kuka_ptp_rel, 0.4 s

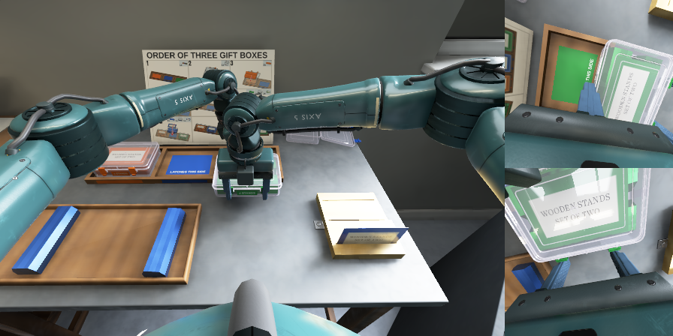R joints 97 9 -106 85 -82 76 -106, 459 13 72, 0 -1 -100, 0 -100 1, 74. L joints 86 8 -92 49 -79 75 -51, 601 14 74, 1 -28 -96, -100 -1 -1, 0. Torso joints 324. Base. Head 0 43. Camera 112 0 477, 73 0 -68, 0 -100 0

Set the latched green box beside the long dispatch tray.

R: PTP_REL {A1 0.01, A2 0.04, A3 0.00, A4 0.06, A5 -0.01, A6 -0.01, A7 0.03}
R: GRIP(74.0)
L: PTP_REL {A1 0.02, A2 0.00, A3 -0.01, A4 0.05, A5 -0.01, A6 0.00, A7 0.05}
SET_base({forward 18.5, left -1.7, turn_left -0.05})
